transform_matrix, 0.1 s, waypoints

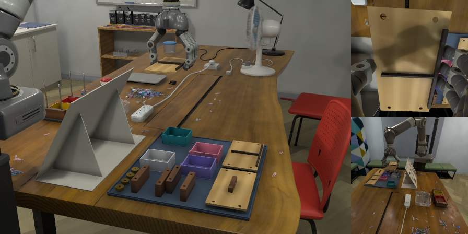R 553 -336 295, 1 -1 -100, 0 -100 1, 105, tips 0 -69 175, 30 59 178, 0 59 178, -30 59 178. Base. Camera -765 -788 609, 89 30 -35, 32 -95 0
matrix: 1.000 0.001 0.009 0.553 0.001 -1.000 -0.011 -0.336 0.009 0.011 -1.000 0.295; gripper: 0.105; thumb: 0.000 -0.069 0.175; index: 0.030 0.059 0.178; middle: 0.000 0.059 0.178; ring: -0.030 0.059 0.178
base: 0.000 0.000 0.000

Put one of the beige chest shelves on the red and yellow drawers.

matrix: 1.000 0.009 -0.003 0.574 0.009 -1.000 0.001 -0.266 -0.003 -0.001 -1.000 0.319; gripper: 0.090; thumb: 0.000 -0.051 0.176; index: 0.030 0.049 0.178; middle: 0.000 0.049 0.178; ring: -0.030 0.049 0.178
base: 0.000 0.000 -0.001
